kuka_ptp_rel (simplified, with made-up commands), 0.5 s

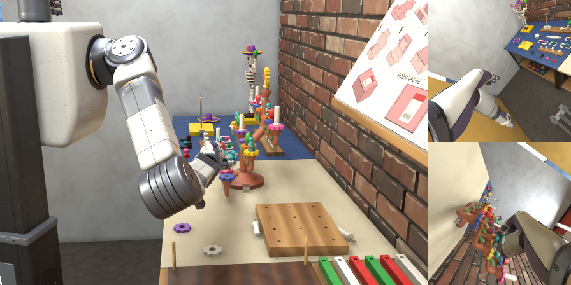R joints -50 29 14 128 62 5 -112, 382 -375 158, 83 -53 -18, 54 84 7, 7, tips 15 30 124, 17 60 125, 6 45 63, -10 43 56, -22 42 51. L joints 120 54 -78 92 86 -97 37, 548 299 588, 0 0 -100, -100 0 0, 96, tips 15 12 123, 21 -106 124, 4 -106 125, -13 -107 122, -28 -104 102. Torso joints 759. Base. Camera -920 -696 601, 93 26 -28, 27 -96 -1

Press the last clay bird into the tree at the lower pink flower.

R: PTP_REL {A1 20.73, A2 -15.77, A3 -1.25, A4 -5.68, A5 -13.49, A6 -19.50, A7 -2.18}
R: GRIP(0.0)
L: PTP_REL {A1 0.17, A2 0.15, A3 0.10, A4 0.41, A5 0.09, A6 -0.18, A7 0.25}
